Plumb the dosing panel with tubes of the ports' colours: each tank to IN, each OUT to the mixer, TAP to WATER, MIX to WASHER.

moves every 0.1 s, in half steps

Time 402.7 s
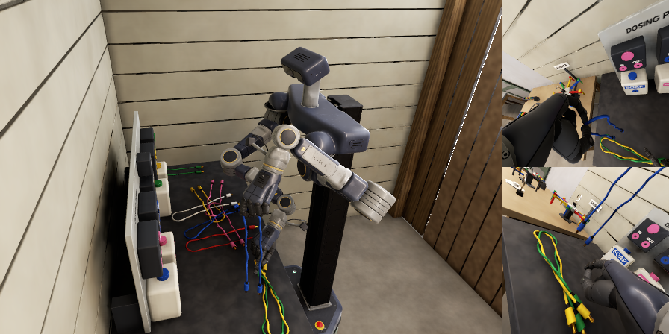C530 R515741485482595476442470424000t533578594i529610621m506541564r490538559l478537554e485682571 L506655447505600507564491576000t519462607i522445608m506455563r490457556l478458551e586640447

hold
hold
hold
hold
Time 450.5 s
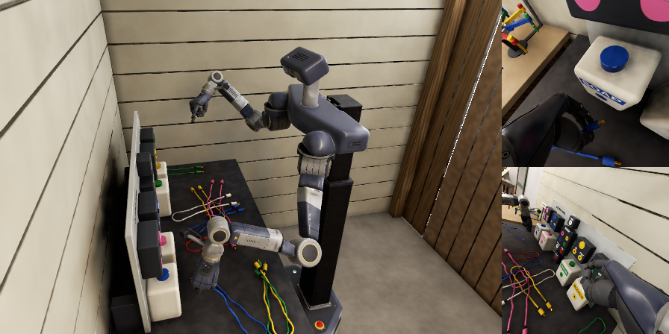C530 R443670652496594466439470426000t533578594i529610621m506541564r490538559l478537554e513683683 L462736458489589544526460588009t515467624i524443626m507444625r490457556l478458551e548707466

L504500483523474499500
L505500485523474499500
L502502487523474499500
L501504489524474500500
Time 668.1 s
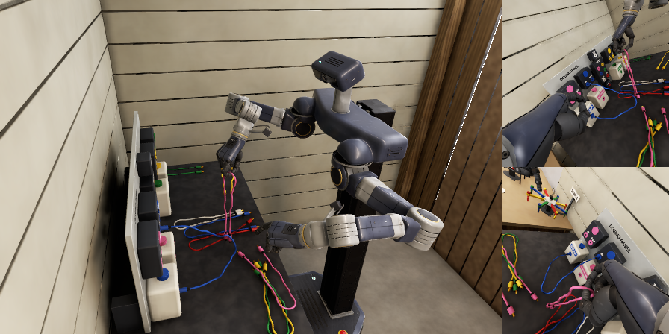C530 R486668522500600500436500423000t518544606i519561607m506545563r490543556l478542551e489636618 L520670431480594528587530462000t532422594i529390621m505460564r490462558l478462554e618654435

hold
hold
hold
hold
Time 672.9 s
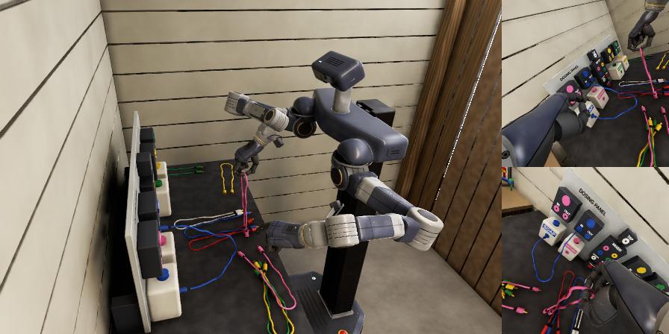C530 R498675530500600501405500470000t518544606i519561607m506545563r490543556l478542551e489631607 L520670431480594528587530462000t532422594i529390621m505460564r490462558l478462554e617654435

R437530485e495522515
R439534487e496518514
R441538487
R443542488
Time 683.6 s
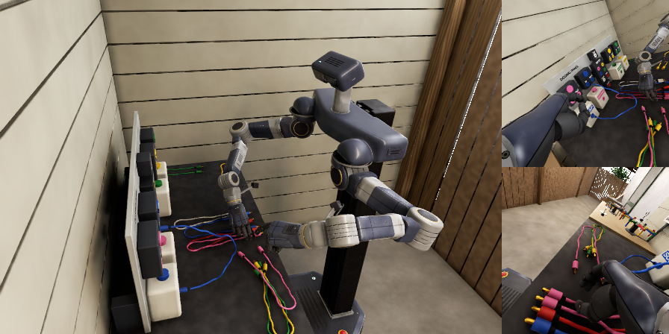C530 R501745530519598499521495402025t515527624i523566626m506567626r490540566l479539560e494676629 L520670431480594528587530462000t532422594i529390621m505460564r490462558l478462554e617654435

R501516502
R501512502e500504494
R503506495e497498490
R505502488
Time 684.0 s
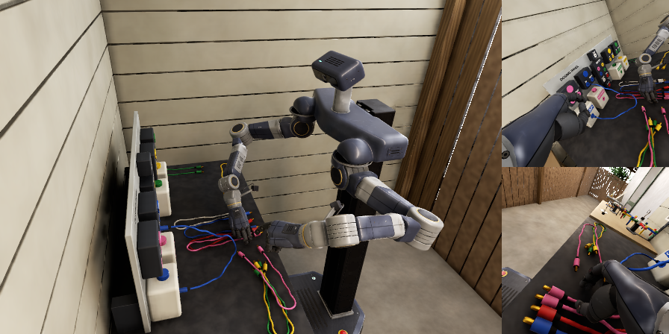C530 R501749529519598499521495402025t516527625i523566626m506567626r490540566l479539560e494677628 L520670431480594528587530462000t532422594i529390621m505460564r490462558l478462554e618654435

R507500484t499500500
R507500481
R506500482t499501500
R504496486
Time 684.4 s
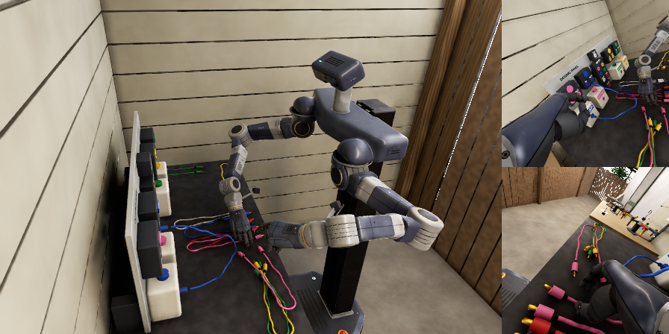C530 R502749525519598499521495402026t515526625i523566626m506567626r490540566l479539560e493677624 L520670431480594528587530462000t532422594i529390621m505460564r490462558l478462554e617654435

R502488496
R500478506500502500500t499502500
R499464517500506500500t500501500e496474520
R498458523498510501500e498468528
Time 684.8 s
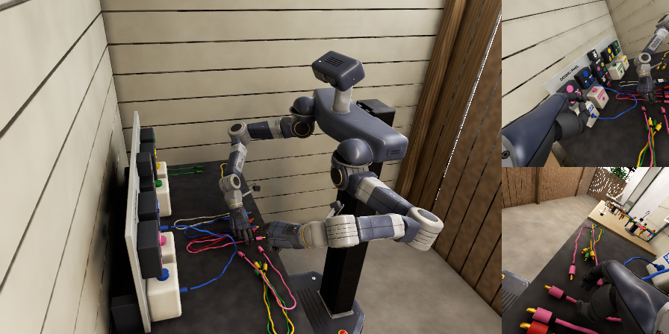C530 R502744526519598499519496402024t514528625i523566626m506567626r490540566l479539560e492674625 L520670431480594528587530462000t532422594i529390621m505460564r490462558l478462554e618654435

R497462521498512501500t501499500e501470528
R496472517500510500500e501478520
R498486510e501490510
Re500498503
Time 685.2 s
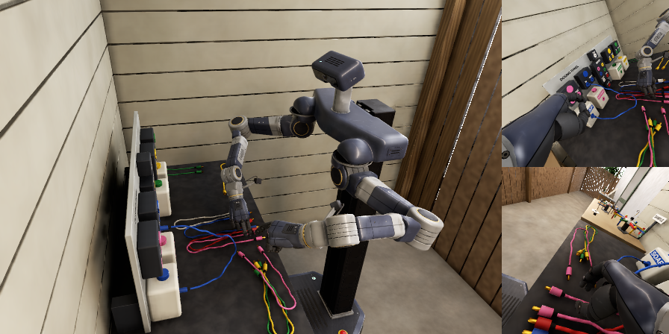C530 R501738529518598498512495401025t515527625i523566626m506567626r490540566l479539560e492669630 L520670431480594528587530462000t532422594i529390621m505460564r490462558l478462554e618654435

hold
hold
R511504504500498500500t500501500
R520510504500494500500i500499500m500499500
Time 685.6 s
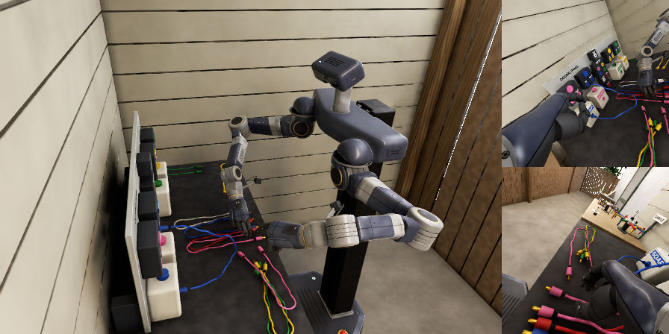C530 R501738529519598498512495401025t515527625i523566626m506567626r490540566l479539560e492669630 L520670431480594528587530462000t532422594i529390621m505460564r490462558l478462554e617654435

R531520505499490498500
R538526507499486498500
R536528506498486501500e502516493
R532526504498490501500
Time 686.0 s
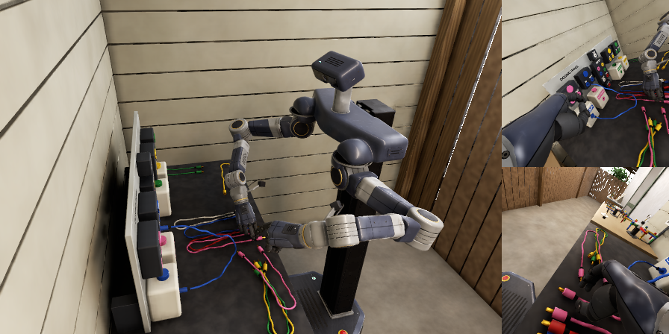C530 R509744530519598499522495403023t515528625i523566626m506566626r490540566l479539560e493673629 L520670431480594528587530462000t532422594i529390621m505460564r490462558l478462554e617654435

R521524503500494500500
R511522504
R505516503
R503510503
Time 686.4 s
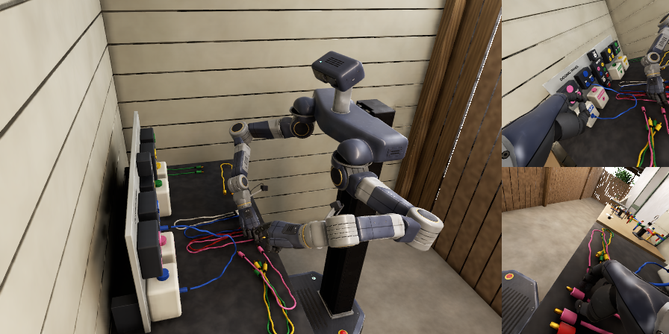C530 R512749530519598499524495403023t515528625i523565626m506566626r490540566l479539560e494676628 L520670431480594528587530462000t532422594i529390621m505460564r490462558l478462554e617654435

hold
hold
Rt500505500i500495500m500495500
Ri500494500m500494500
Rt500506500i500494500
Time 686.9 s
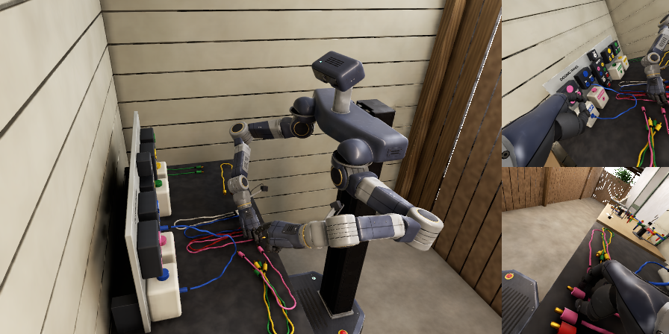C530 R512749530519598499524495403017t516531625i523562626m506562626r490540566l479539560e494677628 L520670431480594528587530462000t532422594i529390621m505460564r490462558l478462554e617654435

Rt499505500i500494500m500494500
Rt499500500i500498500m500494500
Ri500499499m500494499
Rt501507498i499495498m500498499
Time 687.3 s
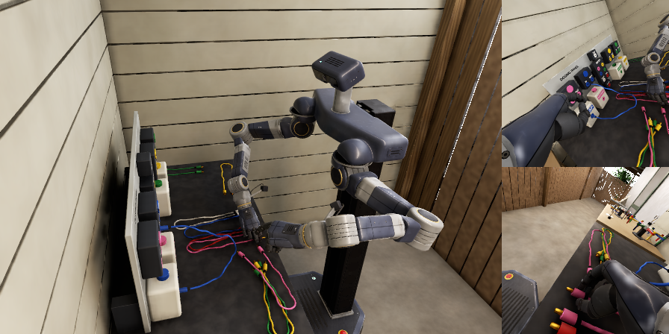C530 R512749530519598499524494403012t515531625i524559626m507558626r490540566l479539560e494677628 L520670431480594528587530462000t532422594i529390621m505460564r490462558l478462554e617654435

Rt502517495i499491497m499496497r500500498l500500498
Rt503525492i498489497m499493496r500500497
Rt503525491i498488496m499491496l501500497
Rt502523491m500491495r500500497
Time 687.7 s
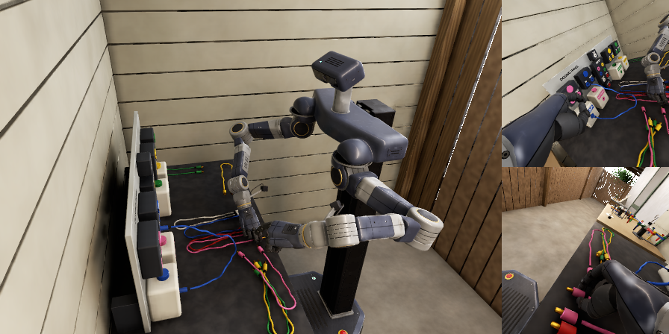C530 R512749530519598499524495403009t515534625i524558626m506557625r490540563l479539558e494677628 L520670431480594528587530462000t532422594i529390621m505460564r490462558l478462554e617654435

R501496502i498487495m500490495r500500497l501501498
R501490502l500500498
R501478502i497487495r500500497l500500498
R503466503
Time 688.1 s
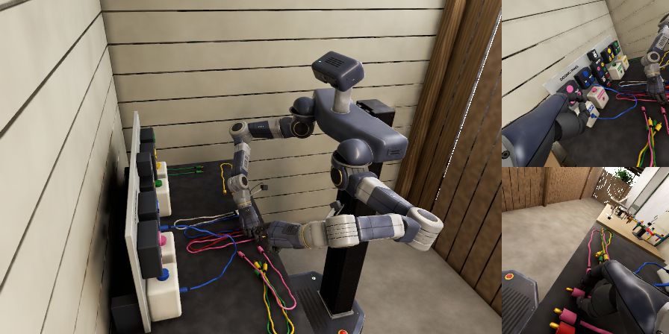C530 R512748530519598500524495403009t515534624i525558626m507557625r490540561l479540555e493675629 L520670431480594528587530462000t532422594i529390621m505460564r490462558l478462554e617654435

R503452503r500501497l500501498e491468502
R501442502e490460503
R501434502e492460507
R501428502r500501498l500501498e494460505
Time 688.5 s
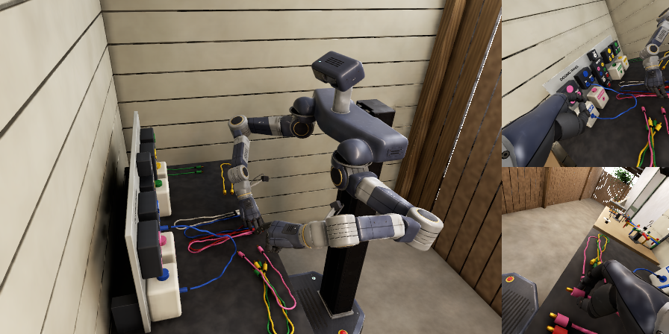C530 R512737530519598499524495403009t515534624i524558626m507557625r490541558l479541553e492668630 L520670431480594528587530462000t532422594i529390621m505460564r490462558l478462554e617654435

R501438502
R500456503
R500476503r499501499
R503492503
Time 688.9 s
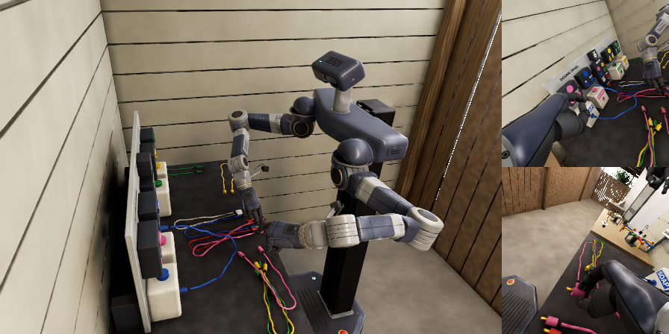C530 R512725530519598499524495403009t515534624i524558626m507557625r490542556l478541551e491662631 L520670431480594528587530462000t532422594i529390621m505460564r490462558l478462554e617654435

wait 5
R500500503
hold
hold
hold
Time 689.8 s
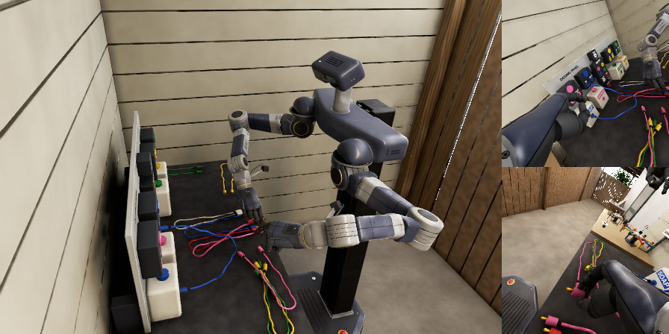C530 R512725530519598499524495403009t515534624i524558626m507557625r490542556l478542551e491662631 L520670431480594528587530462000t532422594i529390621m505460564r490462558l478462554e617654435

B502504500
B507515501
R502500499 B513529501
B518538501
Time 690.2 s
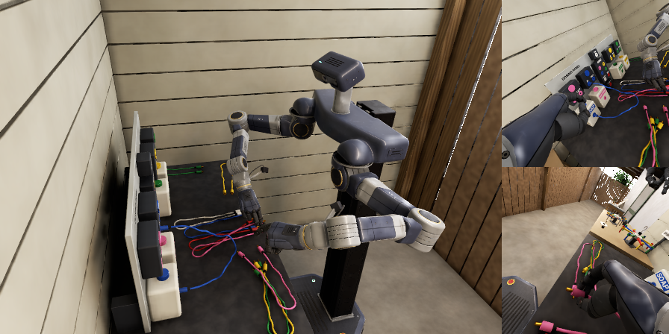C530 R511725527519598499524494403009t515534624i524558626m507557625r490542556l478542551e490663624 L519669429480594527587530462000t532422594i529390621m505460564r490462558l478462554e616654428

B518538501
B514529502
B507514501
hold
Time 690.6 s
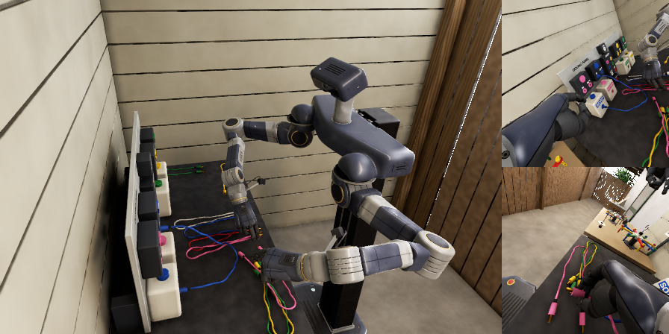C530 R507726507520598501525496403009t515534624i524558626m507557625r490542556l478542551e487662610 L516671407480594529588530463000t532422594i529390621m505460564r490462558l478462554e614654415

hold
hold
hold
hold
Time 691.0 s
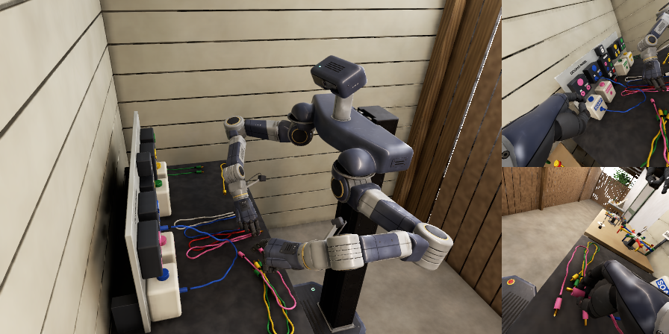C530 R508725511519598499525494403009t515534624i524558626m507557625r490542556l478542551e487662611 L517669413480594527588530462000t532422594i529390621m505460564r490462558l478462554e614654415

hold
hold
hold
hold
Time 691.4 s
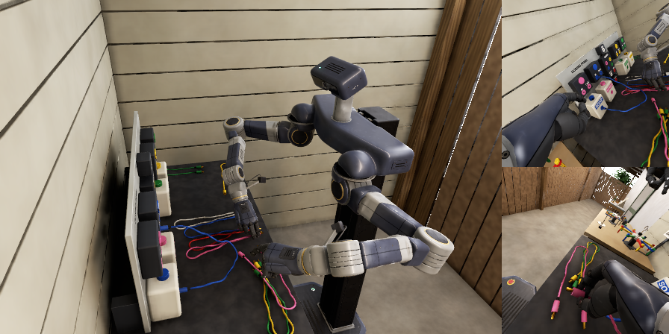C530 R508725509519598500525495403009t515534624i524558626m507557625r490542556l478542551e487662611 L516670411480594528588530462000t532422594i529390621m505460564r490462558l478462554e614654415

hold
hold
R492488497500502500500
R480474496501506502500
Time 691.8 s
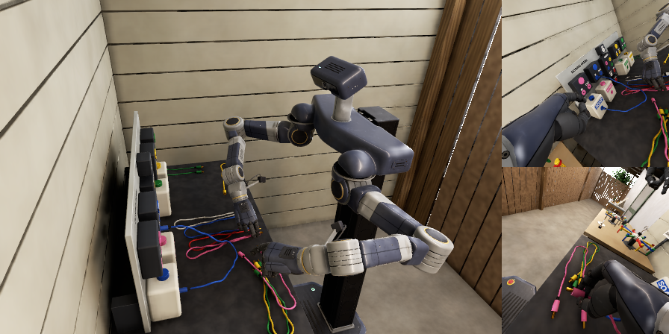C530 R507724509519598499524495403009t515534624i524558626m507557625r490542556l478542551e487662610 L516670411480594528588530462000t532422594i529390621m505460564r490462558l478462554e614654415

R464458494504512502500
R449446493506518500500
R446444496507526499500e495446497
R448448500508532501500
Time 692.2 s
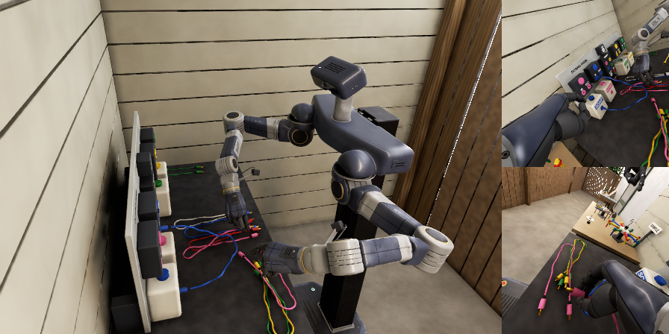C530 R497714508519598501511499401009t515534624i524558626m507557625r490542556l478542551e486654610 L516670411480594528588530462000t532422594i529390621m505460564r490462558l478462554e614654415

R450452503508534501500
R452458509510536499500
R454464513510536499500
R455468515510534499500e507450499
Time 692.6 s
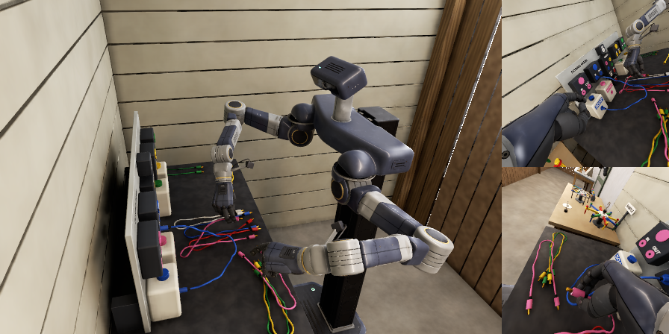C530 R486705509520598503484506402009t515534624i524558626m507557625r490542556l478542551e487642610 L516670411480594528588530462000t532422594i529390621m505460564r490462558l478462554e614654415

R459472517511534498500e509450498
R460476518510536497500e509458498
R462478520510536497500e510460499
R461480523510536497500e509464495
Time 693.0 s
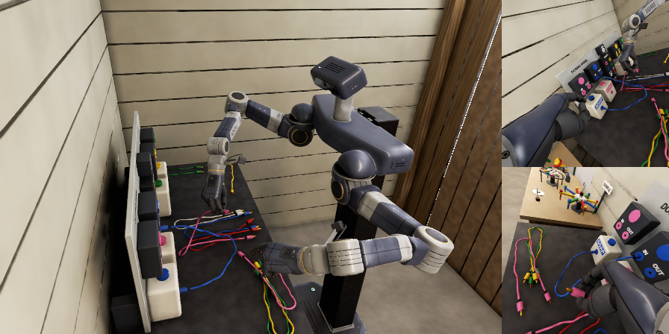C530 R478700512523597505462514409009t515534624i524558626m507557625r490542556l478542551e489632610 L516670411480594528588530462000t532422594i529390621m505460564r490462558l478462554e614654415

R464484523509534495500e507478499
R467488523508534493500e503496503
R467490523508536493500e498506501
R469494522508536493500e496512501
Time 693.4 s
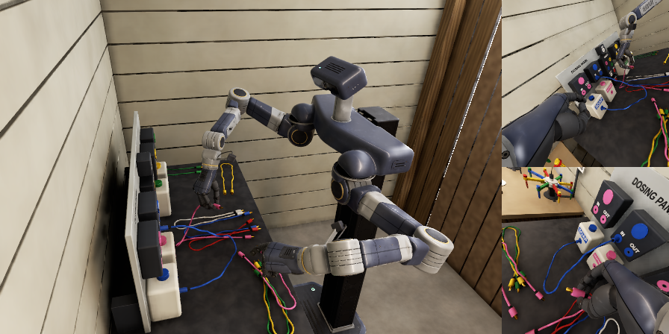C530 R470697516529596504439522423009t515535624i524558626m507557625r490542556l478542551e490630610 L516670411480594528588530462000t532422594i529390621m505460564r490462558l478462554e614654415

R471496522508534493500e497504497
R474496519508534493500
R476498518508534493500
R477500517506534492500e498502494
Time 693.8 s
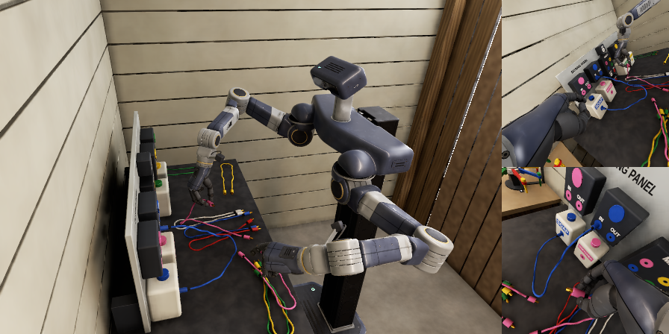C530 R463696521536593501421530446009t515535624i524558626m507557625r490542556l478542551e490629610 L516670411480594528588530462000t532422594i529390621m505460564r490462558l478462554e614654415

R477502517503536492500e493516495
R479504515503536492500
R479506513505536490500
R484508509504534489500
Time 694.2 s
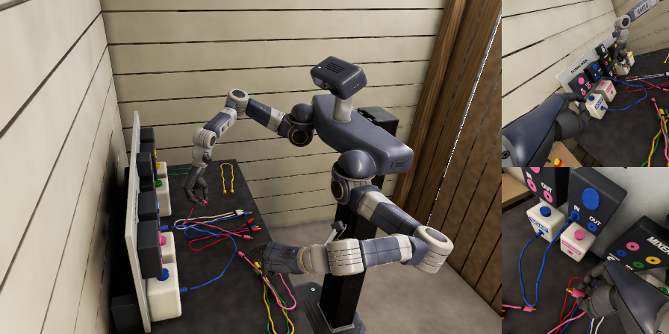C530 R458697523541591493412538471008t515535624i524558626m507557625r490542556l478542551e489631608 L516670411480594528588530462000t532422594i529390621m505460564r490462558l478462554e614654415

R487508506502534490500
R487510506502536490500
R487512503501536492500e495498485
R490512501499534490500e497498487
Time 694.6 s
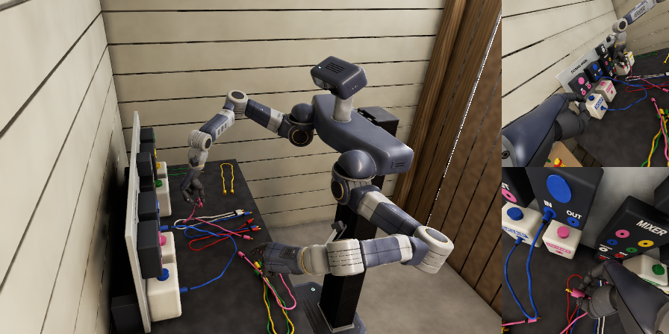C530 R455699523545587482411545495008t515535624i524558626m507557625r490542556l478542551e488631606 L516670411480594528588530462000t532422594i529390621m505460564r490462558l478462554e614654415

R492514499499534490500e494504484
R492516497499536490500e494508484
R493516492498536491500e494508484
R495516491497534490500e494506484
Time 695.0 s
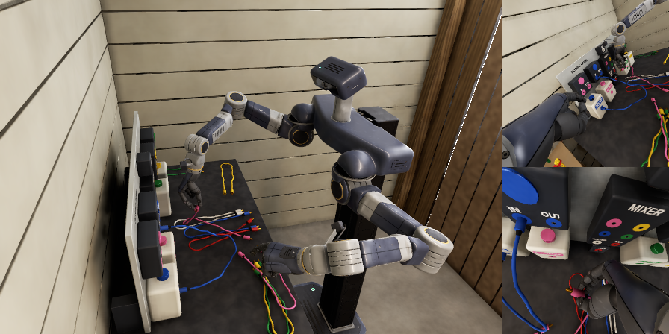C530 R453703521545584469416552518008t515535624i524558626m507557625r490542556l478542551e487632603 L516670411480594528588530462000t532422594i529390621m505460564r490462558l478462554e614654415

R497516490497534490500e493512485
R498518486497536490500e492514481
R498520483495536491500e493512482
R498520483493534492500e494510484
